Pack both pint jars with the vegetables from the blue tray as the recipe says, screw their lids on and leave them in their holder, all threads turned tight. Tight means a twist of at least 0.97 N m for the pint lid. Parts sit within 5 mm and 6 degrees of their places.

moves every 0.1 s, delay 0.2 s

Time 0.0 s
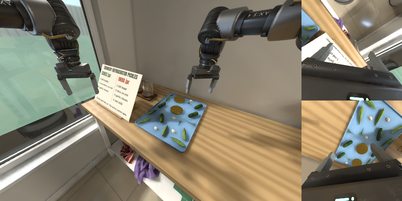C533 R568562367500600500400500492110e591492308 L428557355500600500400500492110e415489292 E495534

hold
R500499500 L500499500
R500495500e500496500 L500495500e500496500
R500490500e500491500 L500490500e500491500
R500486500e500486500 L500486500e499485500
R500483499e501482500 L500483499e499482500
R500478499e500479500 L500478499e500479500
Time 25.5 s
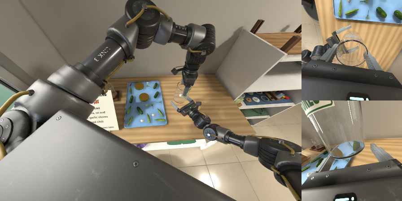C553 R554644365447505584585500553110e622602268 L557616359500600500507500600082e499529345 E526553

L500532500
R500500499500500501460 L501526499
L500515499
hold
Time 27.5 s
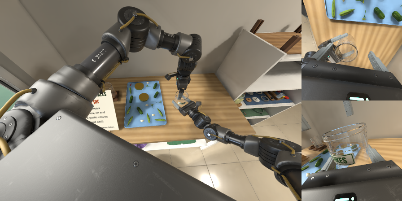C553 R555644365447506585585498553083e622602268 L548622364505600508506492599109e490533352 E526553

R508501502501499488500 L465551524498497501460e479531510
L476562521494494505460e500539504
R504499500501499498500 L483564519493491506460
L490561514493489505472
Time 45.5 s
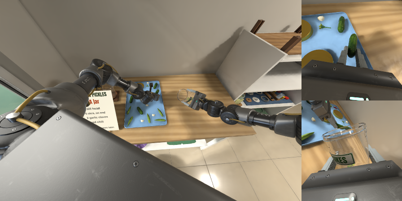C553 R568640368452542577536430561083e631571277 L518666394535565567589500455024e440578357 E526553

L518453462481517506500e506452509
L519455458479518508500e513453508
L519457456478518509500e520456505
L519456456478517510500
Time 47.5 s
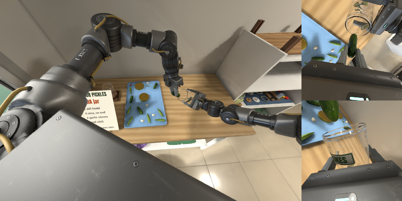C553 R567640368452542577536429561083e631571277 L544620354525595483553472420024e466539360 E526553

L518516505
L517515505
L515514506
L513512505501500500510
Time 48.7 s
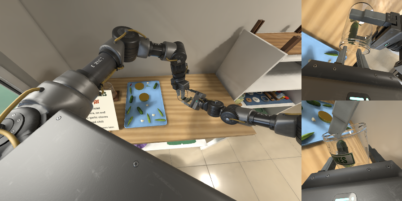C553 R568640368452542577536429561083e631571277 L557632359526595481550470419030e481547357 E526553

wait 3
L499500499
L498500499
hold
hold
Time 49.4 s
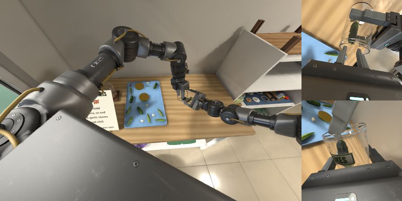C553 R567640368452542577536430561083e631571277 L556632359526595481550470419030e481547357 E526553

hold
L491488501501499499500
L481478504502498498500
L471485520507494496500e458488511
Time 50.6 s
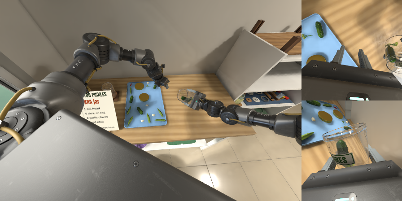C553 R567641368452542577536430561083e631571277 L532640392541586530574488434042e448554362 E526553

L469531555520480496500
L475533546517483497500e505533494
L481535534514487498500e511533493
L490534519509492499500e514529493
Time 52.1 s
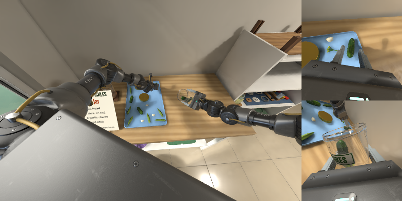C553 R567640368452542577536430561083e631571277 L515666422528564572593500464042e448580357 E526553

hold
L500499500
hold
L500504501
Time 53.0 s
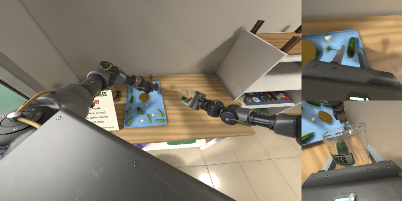C553 R568640368452542577536429561083e631571277 L516671423527564572594500465042e451584356 E526553

L500503500500500500476
hold
L500500500
L500500500
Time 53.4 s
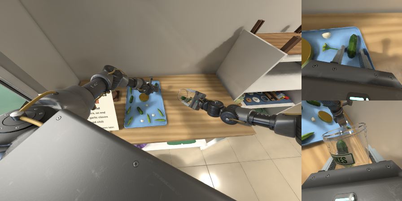C553 R568640368452542577536429561083e631571277 L516676424526564572594500466031e454587354 E526553

hold
hold
L500491499
L500476499
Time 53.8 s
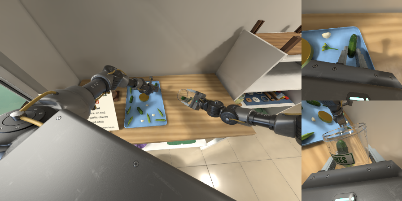C553 R568640368452542577536429561083e631571277 L516676424526564572594500466024e454587354 E526553

L501460495499502500500
L503452486496504500500
L507450473493507500500
L512456459490511501500e479462508
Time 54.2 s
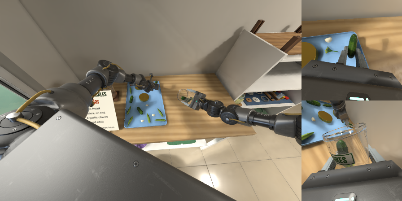C553 R567641368452542577536430561083e631571277 L517662421528566570593499463024e446577358 E526553

L515461448488514502500e485464506
L516465444486515502500e489466505
L517467443486515502500
L517467443486515503500
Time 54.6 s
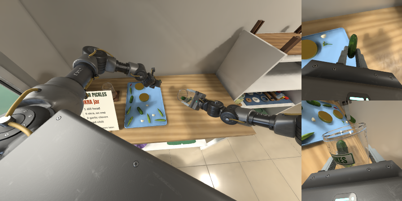C553 R568641368452542577536429561083e631571277 L522648405537574556586495450024e440566360 E526553

L517466442486515504500
L516466442485515504500
L517466441485514504500
L517467442486514505500e521471501
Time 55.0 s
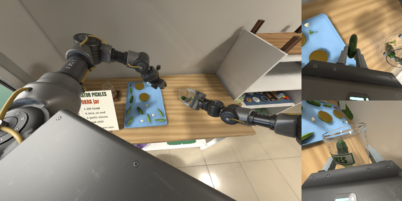C553 R568640368452542577536429561083e631571277 L528634382543584533575487435024e440554362 E526553

L518469445487513505500e523472500
L519472449487513505500e526475499
L520484463490510504500
L522497485494505502500
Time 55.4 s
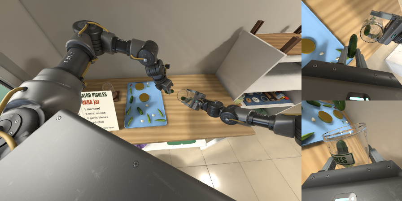C553 R568641368452542577536430561083e631571277 L535621359541591508563478425024e447543362 E526553

L517506500
L509505503
hold
hold
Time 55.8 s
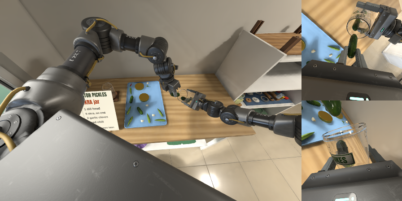C553 R567641368452542577536430561083e631571277 L542620353539592498558474423024e456541362 E526553

hold
hold
hold
L508505504499503500500
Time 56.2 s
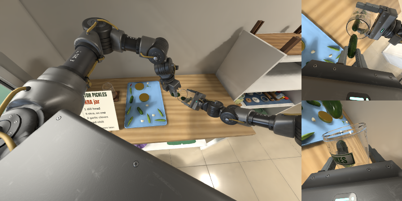C553 R568641368452542577536429561083e631571277 L543621353539592499558474423024e457541362 E526553

L516510508499505499500
L520513509
L520513509
L520513510500500500500
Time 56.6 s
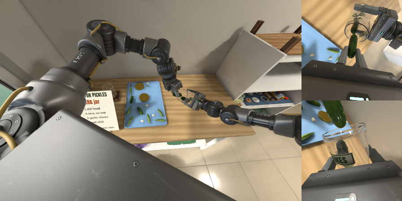C553 R568641368452542577536429561083e631571277 L547623355539592496555473421024e459543361 E526553

L519513510
L517511508
L515509507500500500510
L509506504500500500506
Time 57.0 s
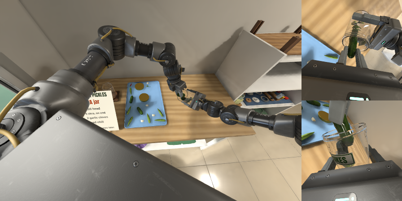C553 R567641368452542577536430561083e631571277 L556629360539592495554473421024e469548360 E526553

hold
hold
hold
hold
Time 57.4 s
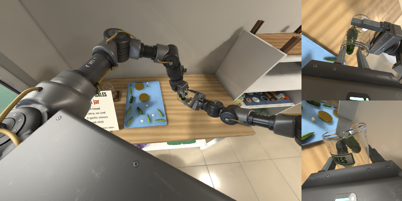C553 R567641368452542577536430561083e631571277 L558631361539592495554473421030e472549359 E526553

hold
hold
hold
hold
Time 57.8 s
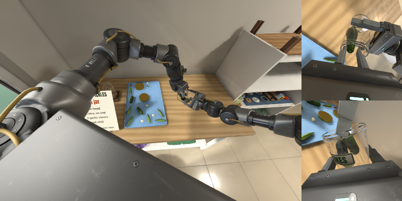C553 R567641368452542577536429561083e631571277 L558631361539592495554473421030e472549359 E526553

hold
hold
hold
L499500499
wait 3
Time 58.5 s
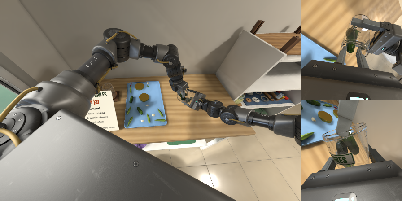C553 R567641368452542577536430561083e631571277 L558631361539592495554473421030e472549359 E526553

L490488500501499500500
L478477501501498499500
L464478510503494500500
L454488520506490501500
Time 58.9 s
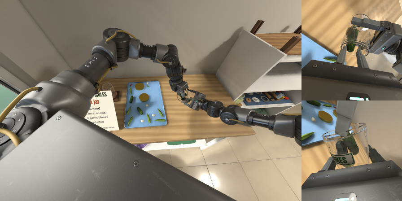C553 R567641368452542577536430561083e631571277 L557630361539592496555473421030e470548360 E526553

L448498530508487502500e457492503
L446505536509484502512e458495501
L445510536509483502500
L443513533510482503500
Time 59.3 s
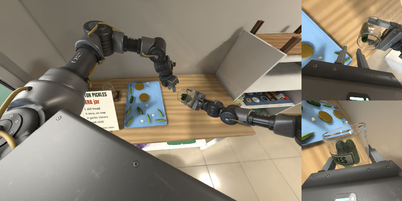C553 R568641368452542577536429561083e631571277 L540624369538592508565479427030e454543362 E526553

L440516526511481504500
L437520519512480504500
L437525509512480504500e471513495
L438528501513480504500e478515497
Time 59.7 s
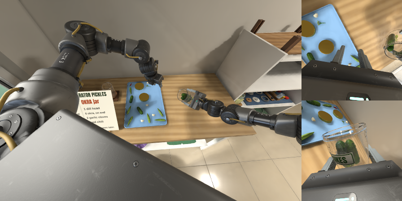C553 R568640368452542577536430561083e631570277 L513629383528590533584493446042e434546361 E526553

L440530494513480504500e485519498
L441531490513480504500e494523498
L442533488513481505500e505527500
L445534489512481505500e516529502
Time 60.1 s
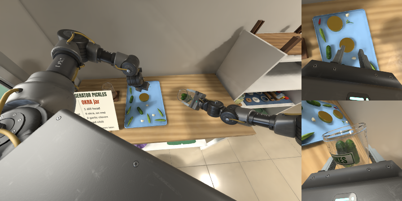C553 R568641368452542577536430561083e631571277 L490640384514585552595504469042e427551359 E526553

L454536490509484504500
L467536494507488503500
L481535496504493503500
L493529499
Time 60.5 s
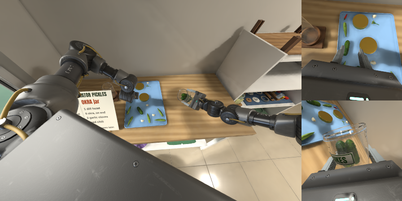C553 R568640368452542577536429561083e631571277 L468653379494575565599512495042e430562359 E526553

L499517500
L500506499500500500500
hold
L500499499
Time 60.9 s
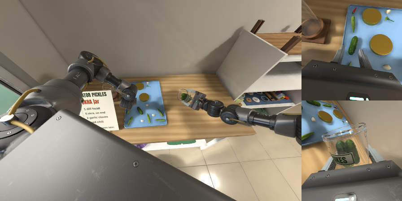C553 R568640368452542577536430561083e631571277 L463665379488573567599514502042e432572358 E526553

hold
L500504502
L500513506e493507496
L500519509e490510495
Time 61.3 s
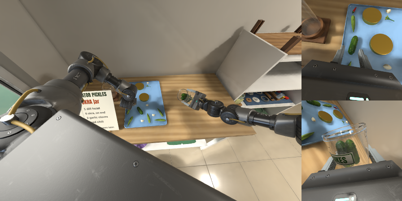C553 R568640368452542577536430561083e631571277 L463665379488573568599514502042e432572358 E526553

L500520508e493510495
L500516505e495509495
L500510501500500500500e493509496
L500503500500500500476
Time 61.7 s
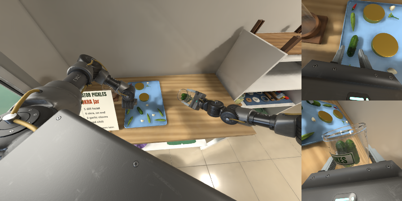C553 R568640368452542577536430561083e631571277 L464672382488573568599514502042e430575357 E526553

hold
hold
hold
hold
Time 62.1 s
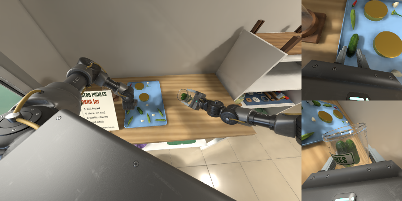C553 R567640368452542577536430561083e631571277 L463675382488573567599515502026e428577356 E526553

hold
L501491499
L501475499
L509461499496503500500
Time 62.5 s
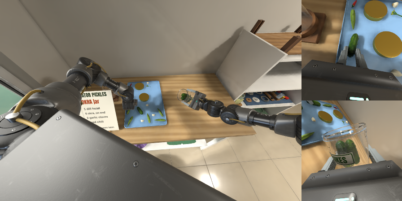C553 R568640368452542577536430561083e631571277 L463673382488573567599515502024e427577355 E526553

L520455498491507502500
L537458497485514506500
L553469494479521509500e529466513
L564475490476526508500
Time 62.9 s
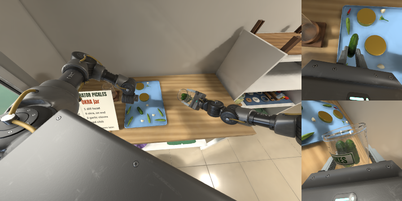C553 R568640368452542577536429561083e632571277 L469659381492578562599516494024e426571357 E526553

L565475486477527505500
L563472483478527502500
L559469480480526499500
L556465477482525497500
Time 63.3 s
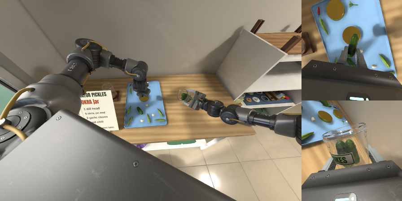C553 R567640368452542577536430561083e631571277 L494648377501593536587517454024e437558361 E526553

L554461475483524496500
L552458473484523495500e526471500
L548457471485521494500e525465498
L545458472486520493500e527472496
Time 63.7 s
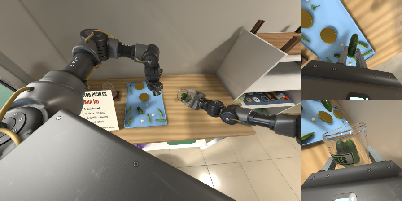C553 R568640368452542577536429561083e631571277 L517633368512599509566499425024e449550362 E526553

L543463474486518494500e530480495
L539477481490513496500
L533495491495507498500
L522505498498502499500
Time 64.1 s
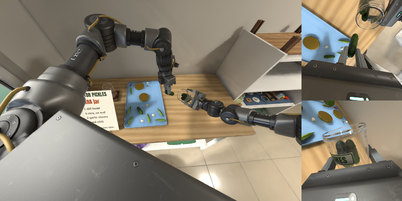C553 R568640368452542577536429561083e631571277 L535618357519597485543478412024e460539361 E526553

L510505500
hold
hold
hold
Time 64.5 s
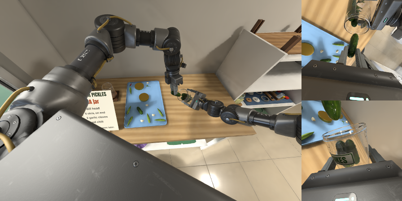C553 R567640368452542577536430561083e631571277 L542619356520596482539475412024e469539359 E526553

L508505501499502499500
L517511502498504498500
L522514502
L522513503
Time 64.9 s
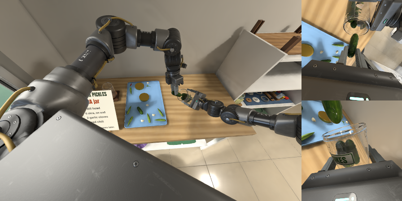C553 R568640368452542577536429561083e632571277 L545620356521596480538474411024e470539359 E526553

L521512502
L520512501
L519511501
L517510501501500500510
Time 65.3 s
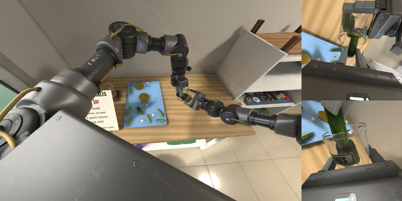C553 R567640368452542577536430561083e631571277 L555626357521595479536472411024e482544356 E526553

L510506501501500500507
hold
hold
hold
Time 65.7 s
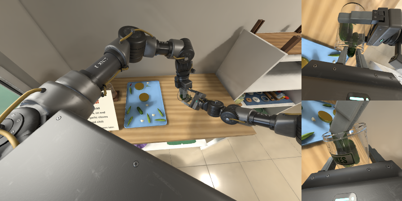C553 R567640368452542577536430561083e631571277 L559629358521596479536473411031e487546354 E526553

hold
hold
hold
hold
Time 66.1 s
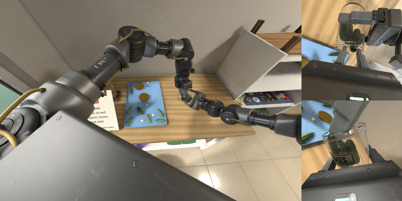C553 R568640368452542577536429561083e631571277 L559629358521596480536473411031e487546354 E526553

L491487500
R499499501500500499500 L480477502500503499500
R499499513 L465479511503511497500
R499498525 L453491521506520494500
